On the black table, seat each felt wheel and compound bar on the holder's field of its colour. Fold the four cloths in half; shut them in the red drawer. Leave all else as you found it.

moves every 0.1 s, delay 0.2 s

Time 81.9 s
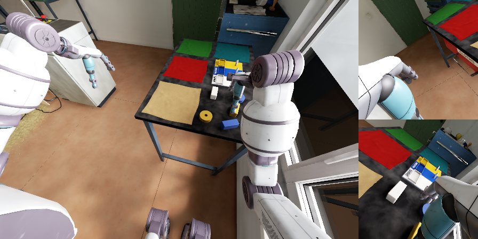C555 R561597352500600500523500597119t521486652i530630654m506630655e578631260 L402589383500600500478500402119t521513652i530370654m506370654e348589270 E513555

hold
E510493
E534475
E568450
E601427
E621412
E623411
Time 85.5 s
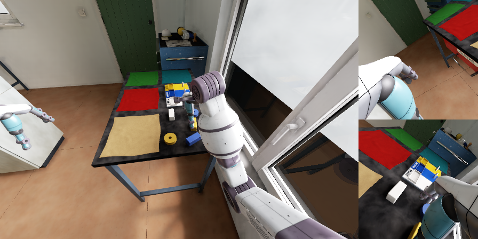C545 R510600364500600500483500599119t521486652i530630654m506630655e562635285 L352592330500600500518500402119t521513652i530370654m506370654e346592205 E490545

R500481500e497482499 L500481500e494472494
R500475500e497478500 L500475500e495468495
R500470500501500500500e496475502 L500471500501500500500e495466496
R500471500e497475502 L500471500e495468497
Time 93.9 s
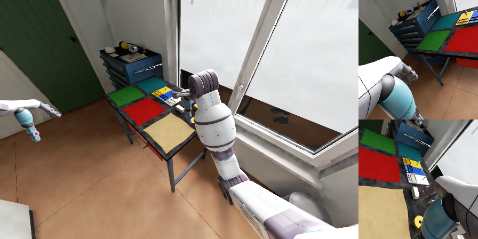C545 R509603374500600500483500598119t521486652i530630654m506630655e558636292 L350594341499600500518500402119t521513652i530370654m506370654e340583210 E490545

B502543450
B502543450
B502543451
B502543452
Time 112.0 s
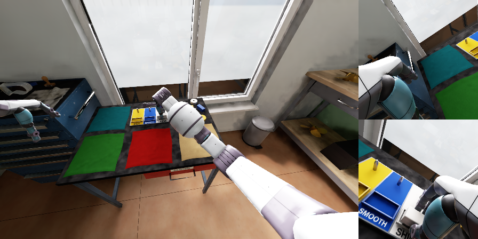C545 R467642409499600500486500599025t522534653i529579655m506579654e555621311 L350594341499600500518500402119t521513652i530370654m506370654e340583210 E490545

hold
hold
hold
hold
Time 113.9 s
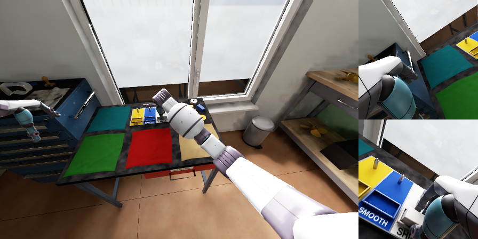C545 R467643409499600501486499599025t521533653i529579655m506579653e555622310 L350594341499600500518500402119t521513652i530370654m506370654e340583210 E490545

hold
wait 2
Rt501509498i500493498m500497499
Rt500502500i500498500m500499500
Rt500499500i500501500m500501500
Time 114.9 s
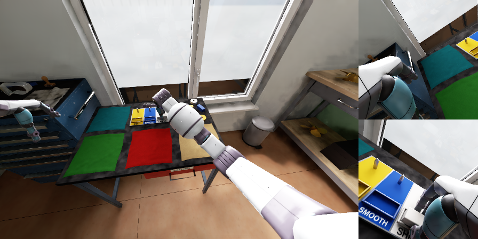C545 R467643409499600500486500599028t521531653i529580655m505580654e555621310 L350594341499600500518500402119t521513652i530370654m506370654e340583210 E490545

Rt500492500i500510499m500510500
Rt500490501i500512500m500514501
Ri500510500
Rt500497500m500505500
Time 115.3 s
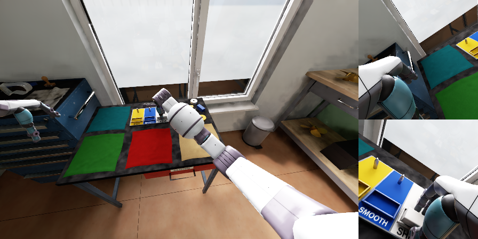C545 R467643409499600500486500599040t521527653i529586654m505587654e555621310 L350594341499600500518500402119t521513652i530370654m506370654e340583210 E490545

hold
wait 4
R500497500t500498500i500502500m500502500
R500492500
R500483500
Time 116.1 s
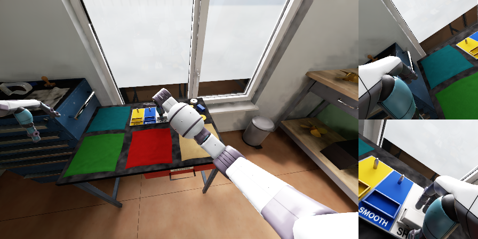C545 R467643409499600500486500599052t521522653i529594655m505595654e555621310 L350594341499600500518500402119t521513652i530370654m506370654e340583210 E490545

R501475500
R507468503e513482517
R514466505500501500500e520477520
R520475508500505500500e516484514
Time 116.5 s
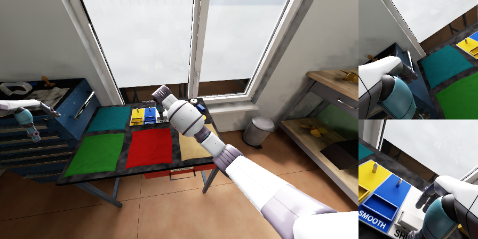C545 R467637409499600500486500599055t521520653i530596655m505596654e555620312 L350594341499600500518500402119t521513652i530370654m506370654e340583210 E490545

R520488507499509500500e506494505
R520497507499512500500
R520497508500513500500
R524500508500513499500e498504496
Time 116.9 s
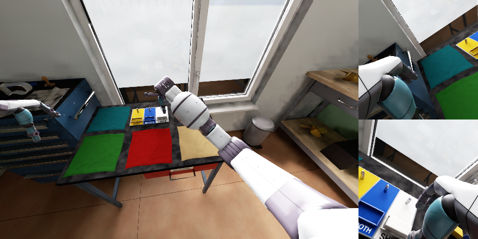C545 R474627412499600500492500600056t521520653i530596655m505596654e560614317 L350594341499600500518500402119t521513652i530370654m506370654e340583210 E490545

R527500509500513499500e498504496
R528500510500513499500e502502498
R528500510500512499500
R528500510500512499500
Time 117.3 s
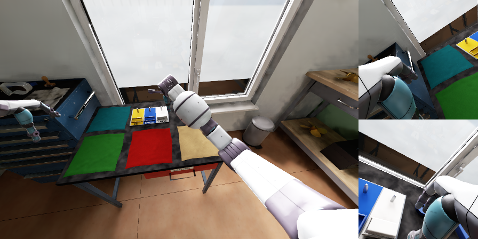C545 R483627415499600500511500599056t521520653i530596655m505596654e560615316 L350594341499600500518500402119t521513652i530370654m506370654e340583210 E490545

R528499510500512499500
R528500510500512500500
R528500510500512500500
R528500510500512499500
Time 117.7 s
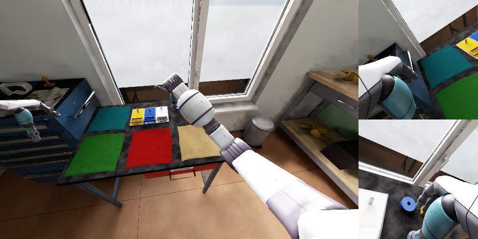C545 R495626419499600500528500596056t521520653i530596655m505596654e562615316 L350594341499600500518500402119t521513652i530370654m506370654e340583210 E490545

R528499510500512499500
R528499510500513499500e506494504
R528499510500513499500
R528499510500512499500
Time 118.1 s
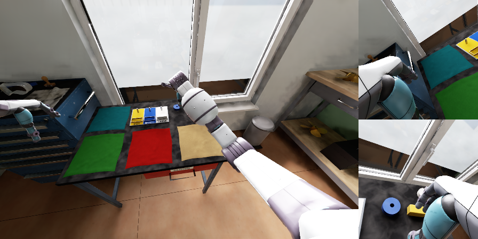C545 R507626424499600500544500590056t521520653i530596655m505596654e564614316 L350594341499600500518500402119t521513652i530370654m506370654e340583210 E490545

R528500510500512500500
R528499510500512500500
R528499510500512499500
R528500510500512499500
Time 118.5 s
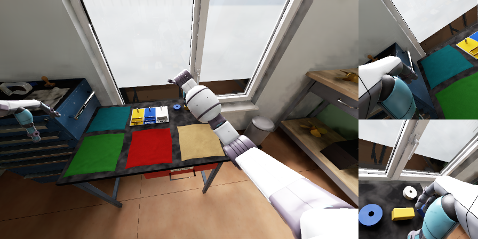C545 R518626428499600500559500580056t521520653i530596655m505596654e566612318 L350594341499600500518500402119t521513652i530370654m506370654e340583210 E490545

R527500510500512499500
R522500508500513500500
R519500506500514500500e498492507
R520503507500512499500
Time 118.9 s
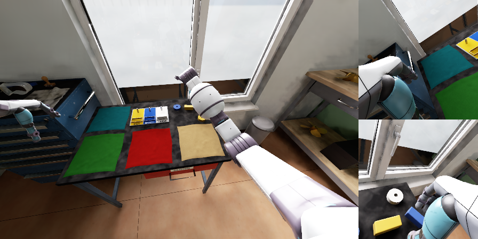C545 R530626432500600500572500569056t521520653i530596655m505596654e567610320 L350594341499600500518500402119t521513652i530370654m506370654e340583210 E490545

R524507508500508499500
R519516507
R511521504
R503520501
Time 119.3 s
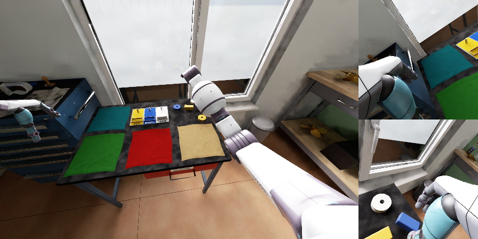C545 R539627435500600500583500556056t521520653i530596655m505596654e567607322 L350594341499600500518500402119t521513652i530370654m506370654e340583210 E490545

R500512500
R499505500
R500502500
R500500500500501500500
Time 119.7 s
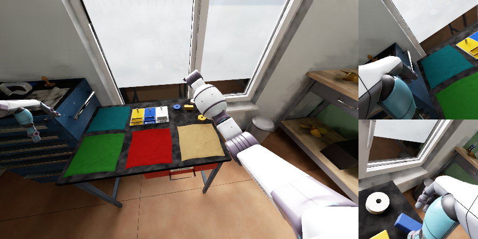C545 R541634436500600500583500556056t521520653i530596655m505596654e568609320 L350594341499600500518500402119t521513652i530370654m506370654e340583210 E490545

hold
R500500500500500500500
Rt500502500i500498500m500499500
R500502500i500499500m501500500
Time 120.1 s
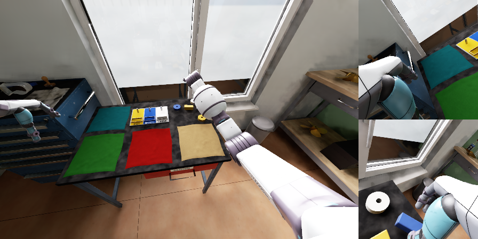C545 R541635436500600500584500555056t521520653i530596655m505596654e567609320 L350594341499600500518500402119t521513652i530370654m506370654e340583210 E490545

R500503500t501505500i500497500m500499500
R500507500t500501500
R500511500i500499500
R500516500t500505499i500496499m500498500
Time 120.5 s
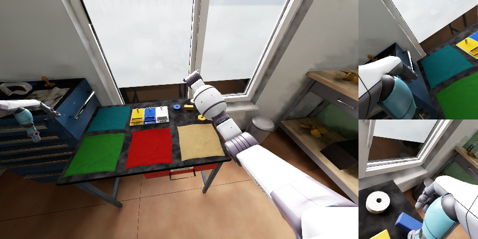C545 R541635436500600500583500555053t521522653i530594655m506596654e567609320 L350594341499600500518500402119t521513652i530370654m506370654e340583210 E490545

R500518500t500499500i501500500m500499500
R500517500t500500501i501500500m500500501
R500514500t500497501m500499501
R500509500i500501500
